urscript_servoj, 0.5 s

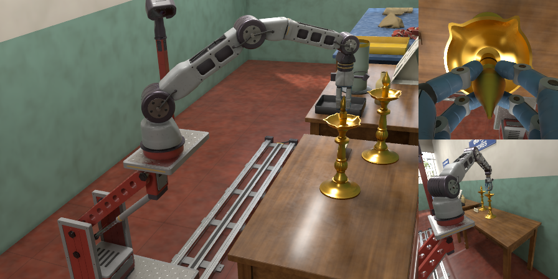R joints -32 52 56 0 72 115, 818 383 1121, -1 -1 -100, 13 -99 1, 12, tips 19 -13 145, 18 15 145, -18 12 145, -18 -11 144. Torso joints 540. Base. Camera 1136 -1491 1844, -40 82 -41, 91 41 -7
servoj([-0.5578, 0.9050, 0.9823, -0.0042, 1.2635, 2.0012])
rq_move(231)
set_thumb([0.019, -0.013, 0.145])
set_index([0.018, 0.015, 0.145])
set_middle([-0.018, 0.012, 0.145])
set_ring([-0.018, -0.011, 0.144])
set_torso([0.540])
set_base([0.000, 0.000, 0.0000])

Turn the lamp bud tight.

servoj([-0.5583, 0.9062, 0.9746, -0.0001, 1.2666, 2.9040])
rq_move(255)
set_thumb([0.018, 0.003, 0.137])
set_index([0.019, -0.009, 0.134])
set_middle([-0.017, -0.009, 0.134])
set_ring([-0.017, 0.011, 0.133])
set_base([0.000, 0.000, -0.0003])
